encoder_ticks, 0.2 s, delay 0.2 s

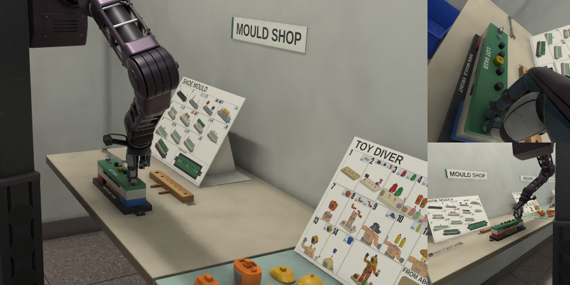R joints -15 62 -53 120 9 -24 17, 194 -154 87, -1 1 -100, 58 81 0, 5, tips 13 27 105, 19 41 105, 6 47 106, -8 34 52, -18 33 46. Torso joints 852. Base. Camera -674 -1326 594, 68 68 -27, 72 -70 4
1874,2751,1442,3413,2150,1778,2239,5,13,27,105,19,41,105,6,47,106,-8,34,52,-18,33,46,852,0,0,2048

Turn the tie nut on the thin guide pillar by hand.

1574,2460,1768,3459,1832,1577,2559,0,13,32,103,19,43,104,5,44,104,-8,35,51,-18,34,46,852,0,0,2048
